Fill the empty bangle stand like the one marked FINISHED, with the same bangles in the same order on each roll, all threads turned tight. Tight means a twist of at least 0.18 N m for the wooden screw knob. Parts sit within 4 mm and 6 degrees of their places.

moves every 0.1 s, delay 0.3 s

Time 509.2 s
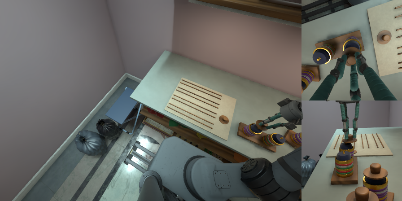C561 R665661299501600500400501508028e626556268

R500506500
hold
hold
R500501500500522500492
R500501500500544500500
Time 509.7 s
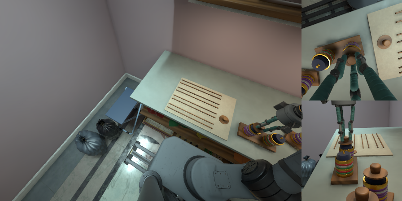C561 R662663297501600500400501508028e625555266

R500501500501552500500
R500501500501553500500e501500499
R500501500500554500500
R500501500500552500500
R500501500500553500500
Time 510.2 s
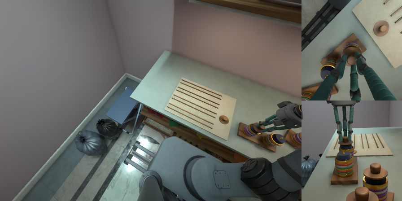C561 R662663297501600500417500556027e625555267

R500501500500553500500
R500501500500552500500
R500501500500553499500
R500501500500553499500
R500501500500553500500e500500501
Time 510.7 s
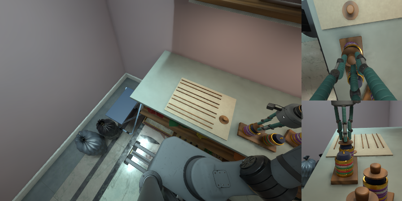C561 R662664297500600500513500599027e625554268

R500501500500552500500
R500501500500552500500
R500501500500552500500
R500501500500553500500
R500501500500553500500
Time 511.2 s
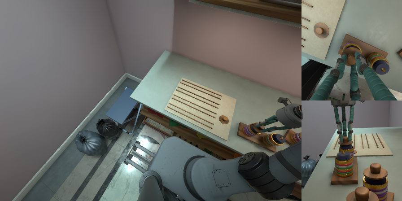C561 R662664297501600500585499552027e624553269

R500501500500553500500
R500501500500553500500
R500501500500549500500e500500501
R500501500500530500500
R500501500500510500500
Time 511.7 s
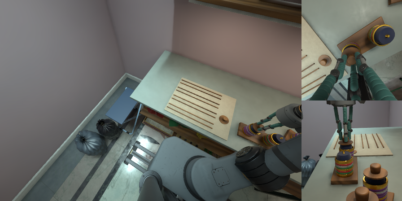C561 R662664297500600500590500456027e624552272

hold
hold
R500501500500492500510
R500501500500482500508
R500501500500467500500
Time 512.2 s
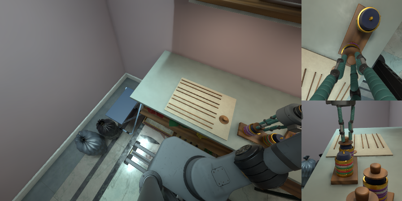C561 R662664297500600500560500420027e624552272

R500500500500454500500
R500500500500448500500
R500500500500448500500
R500500500500448500500
R500500500500448500500
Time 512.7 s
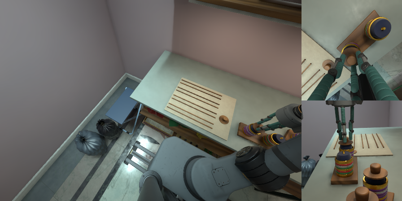C561 R662664297500600500594500465035e624553271

R500500500500448500500
R500500500500448500500
R500500500500448501500
R500500500500449501500e502503494
R501500500500448500500
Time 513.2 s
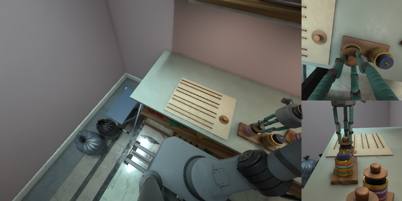C561 R662664297501600500586499551035e624553270

R500500499500448500500
R500500500500448501500
R500500501500448501500
R500500500500448500500
R500500500500448500500
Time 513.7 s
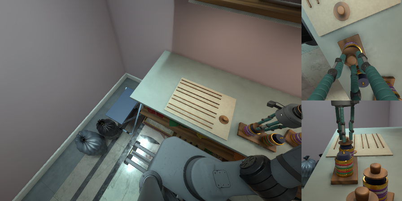C561 R662664297501600500505500600035e625554268

R500500500500448500500
R500501500500447501500
R501500500500448500500
R501500500500448500500
R500500500500448500500
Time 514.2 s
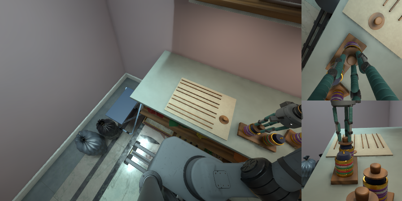C561 R662664297501600500420501559035e625555267

R499500500500448500500
R500500500499449500500e500504496
R500500500499448500500
R500500500500447501500
R500500500500447501500
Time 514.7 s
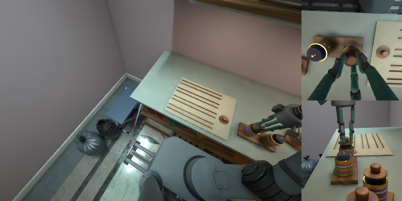C561 R662664297501600501406501466035e625555266

R500500500500448500500
R500500500500450500500
R500500500500463500500
R500501500500478500485
R500501500500496500500
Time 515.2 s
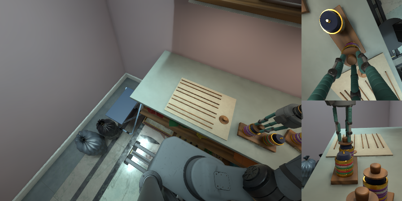C561 R662664297500600500477500403035e625557265

R500500500500514500500
R500500500500532500500
R500500500500546500500
R500500500500553500500
R500499500500554500500
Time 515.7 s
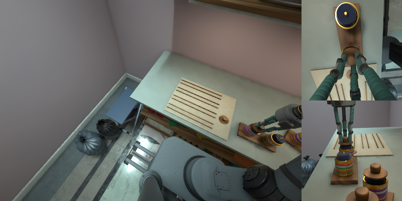C561 R662664297500600500505500400028e625557265

R500499500500553500500
R500499500500553500500e500501499
R500499500500553499500
R500499500500554499500
R500499500500554500500
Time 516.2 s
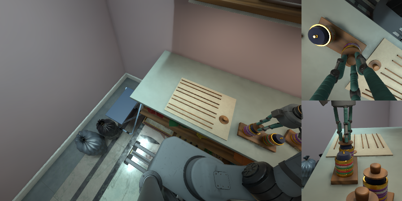C561 R662664297500600500422500438027e625556266

R500499500501554500500
R500499500501553499500
R500499500500553500500
R500499500500553500500
R500499500500553499500
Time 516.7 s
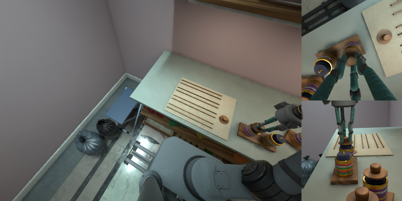C561 R662664297500600500409500542027e625555267

R500499500500554499500
R500499500500553499500
R500499500500552499500e499500499
R500499500500553499500
R500499500501553499500
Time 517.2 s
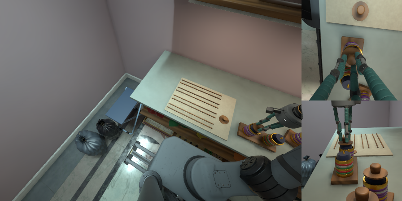C561 R662664297500600500478500598027e625555268

R500499500500554500500
R500499500500554500500
R500499500500551499500
R500499500500538499500
R500499500500525500500
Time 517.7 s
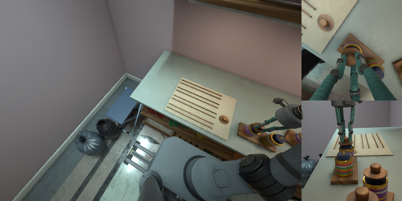C561 R662664297500600500570500571027e625554269

R500499500500519500500
R500499500500518500500
R500499500500517500500
R500499500500520500500
R500499500500532500500
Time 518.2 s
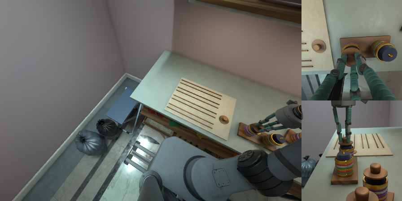C561 R662664297500600500599500513027e625553270

R500499500500545500500
R500499500500552500500
R500499500500549499500
R500499500500531500500
R500499500500511500500
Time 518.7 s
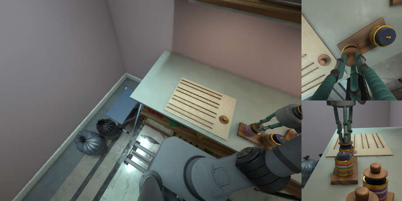C561 R662664297500600500591500459027e624553272

hold
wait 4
R500498500
Re500500496
hold
hold
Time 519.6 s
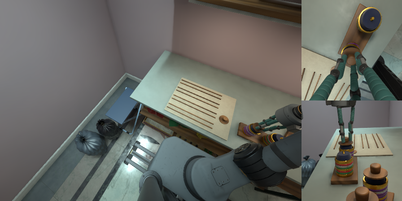C561 R662664297500600500562500422027e624552273

hold
R500498500500492500510
R500498500500482500508
R500498500500468500500
R499500500500455500500
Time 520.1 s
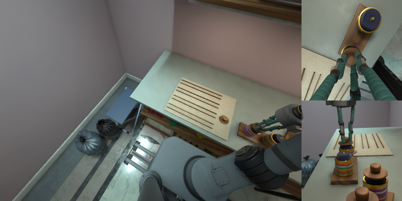C561 R662664297500600500562500422027e624553272

R499501500500449500500
R500501500500448500500
R500500500500447500500
R500500499499449500500
R500500500499448500500
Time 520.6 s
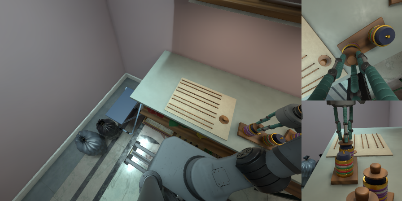C561 R662664297501600500599499486035e624553271

R500500500500448501500
R500500500500448501500
R500500499500448500500
R500500500500448500500e501503494
R500500500500448500500
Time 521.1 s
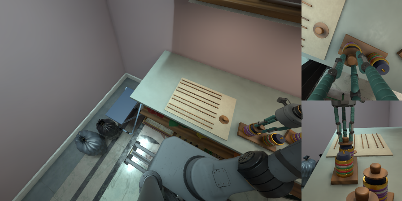C561 R662664297501600500573500568035e625553270

R500500500500449501500
R500500501500448501500
R500500500500448500500
R500500499500448500500
R500499499500448500500
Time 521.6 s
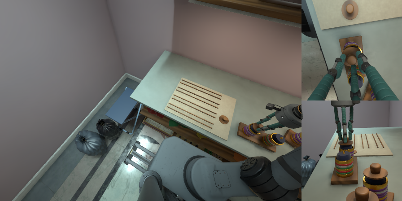C561 R662664297501600500484500599035e625555268

R500500500500448500500
R500500501500448500500
R500500501499448500500
R500500500499448500500
R500500500500448501500
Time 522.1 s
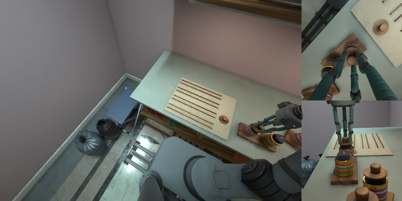C561 R662664297501600501405501532035e625555266

R500500499500449501500
R500500500500448500500
R500500500500448500500e501504497
R500500500499448500500
R500500500500448500500
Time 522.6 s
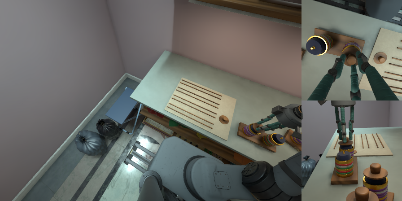C561 R662664297500600500415500447035e625556266

R500500501500450500500
R500500500500462500500
R500500499500477500485
R500500500500496500500
R500500500500514500500
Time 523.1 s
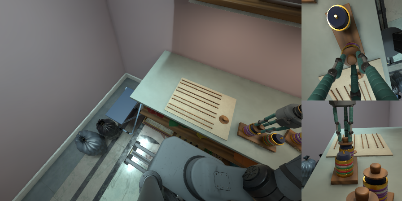C561 R662664297501600500496500400035e625557265

R500500500500533500500
R500500500500547500500
R500500500500553500500
R500500500500553500500
R500500500500553500500e500501499
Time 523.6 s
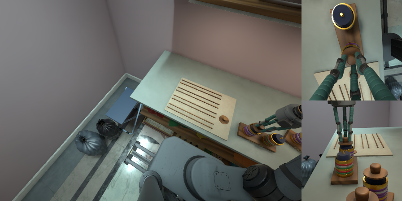C561 R662664297501600500482500402028e625556265

R500500500500551500500
R500500500500539500500
R500500500500525500500
R500500500500519499500
R500500500500517500500
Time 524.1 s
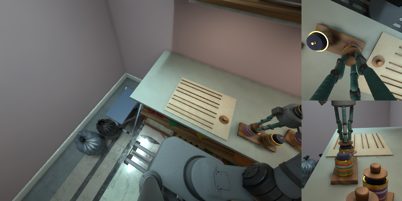C561 R662664297500600500412500452027e625556266

R500500500500517500500
R500500500500520500500
R500500500500532500500
R500500500500545499500
R500500500500552500500
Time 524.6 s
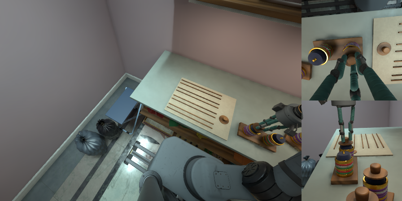C561 R662664297500600500400500490027e625556266

R500500500500553500500
R500500500500554499500
R500500500500552499500
R500500500501538500500
R500500500501524500500e501501497
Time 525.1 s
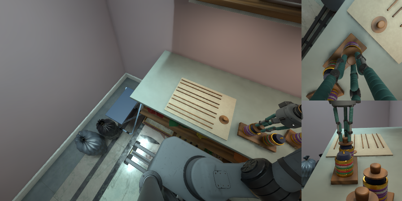C561 R662664297500600500432500574027e625555268

R500500500500519500500
R500500500500518500500
R500500500500518499500
R500500500500519499500
R500500500500532500500
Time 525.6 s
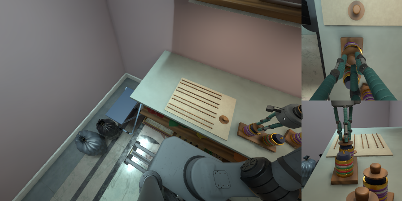C561 R662664297500600500481500598027e625555268

R500500500500546500500
R500500500500551500500
R500500500500553500500
R500500500500554500500
R500500500500553500500
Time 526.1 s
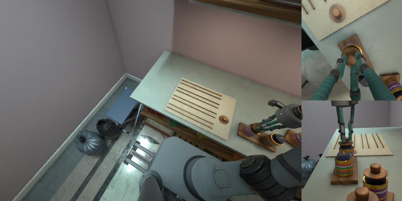C561 R662664297500600500536500593027e625554268

R500500500500553499500e499499501
R500500500500553499500
R500500500500553500500
R500500500500553500500
R500500500500554500500
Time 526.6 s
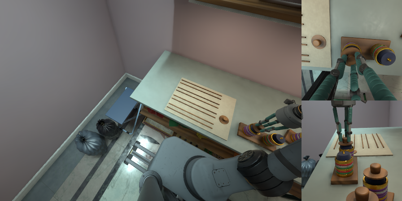C561 R662664297501600500598500519027e625553270

R500500500500550500500
R500500500500531500500
hold
hold
R500500500500500500500
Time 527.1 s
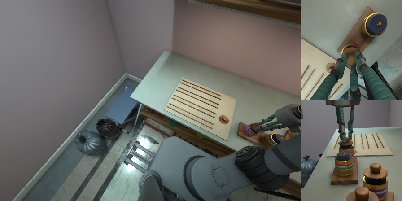C561 R662664297500600500566500425027e624553272

hold
R500500500500499500510
R500500500500492500508
R500500500500483500500
R500500500500468500500
R500500500500455500500
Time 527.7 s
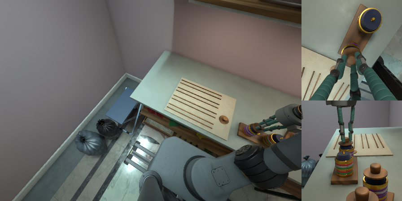C561 R662664297500600500565500424030e624553272

R500500500500449500500
R500500500500448500500e501503493
R500500500500449500500
R500500499500449501500
R500500500500448501500
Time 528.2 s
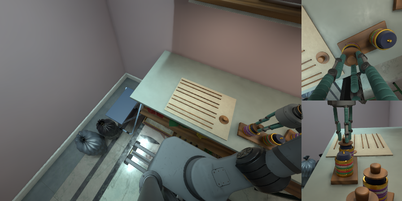C561 R662664297501600500599499487035e624553271

R500500501500448500500
R500500500500448500500
R500500499500449500500
R500500500500448500500
R500500500500448501500
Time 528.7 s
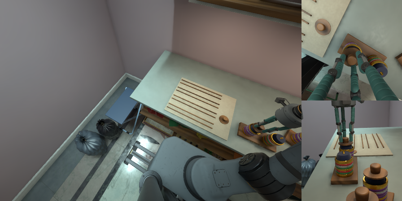C561 R662664297501600500566500575035e625554269

R500500500500448501500
R500500500500449500500
R500500500500448500500
R500500500500448501500
R500500500500448501500
